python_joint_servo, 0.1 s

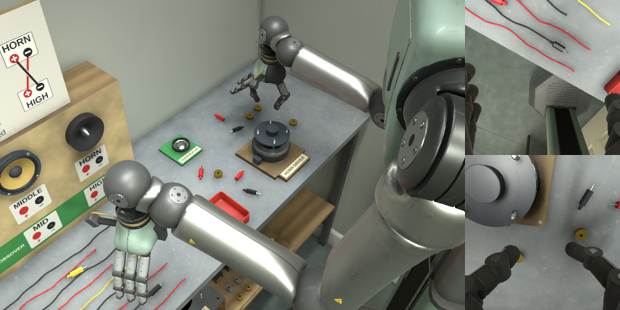R joints -6 3 24 108 21 -104 -29, 382 -431 137, 1 -1 -100, 97 -25 1, 46, tips 0 -33 145, 23 102 130, 0 31 147, -23 103 129. L joints 10 3 -10 104 11 -114 90, 501 194 201, 0 0 -100, 0 -100 0, 126, tips 0 76 145, 23 -74 147, 0 -74 147, -23 -74 147. Torso joints 923. Base. Camera 226 616 1001, 17 -67 -72, -97 -25 1
right.servo_j([-0.100, 0.059, 0.412, 1.890, 0.363, -1.822, -0.500])
right.gripper.move(0.046)
right.move_thumb(0.000, -0.033, 0.145)
right.move_index(0.023, 0.102, 0.130)
right.move_middle(0.000, 0.031, 0.147)
right.move_ring(-0.023, 0.103, 0.129)
left.servo_j([0.177, 0.045, -0.180, 1.810, 0.188, -1.984, 1.568])
left.gripper.move(0.126)
left.move_thumb(0.000, 0.076, 0.145)
left.move_index(0.023, -0.074, 0.147)
left.move_middle(0.000, -0.074, 0.147)
left.move_ring(-0.023, -0.074, 0.147)
torso.move(0.923)
base.move(0.000, 0.000, 0.000)

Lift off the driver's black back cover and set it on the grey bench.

right.servo_j([-0.197, 0.086, 0.280, 2.022, 0.439, -1.882, -0.331])
right.gripper.move(0.047)
right.move_index(0.023, 0.103, 0.129)
right.move_ring(-0.023, 0.102, 0.129)
